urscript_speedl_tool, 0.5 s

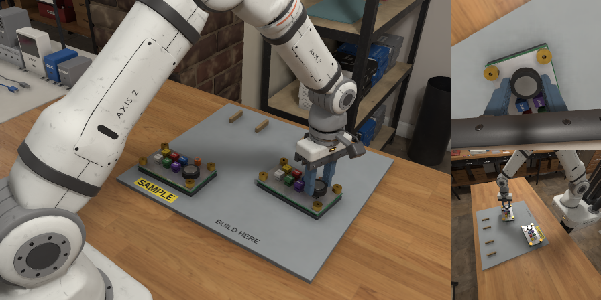R 200 591 730, 0 100 1, -84 1 -54, 40. Base. Camera 1508, 0 57 82, 100 0 0

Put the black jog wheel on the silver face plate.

speedl(in_tool([-0.001, -0.001, 0.021, 0.00, 0.00, 0.00]), a=5)
rq_move(186)
set_base([0.000, 0.000, 0.000])
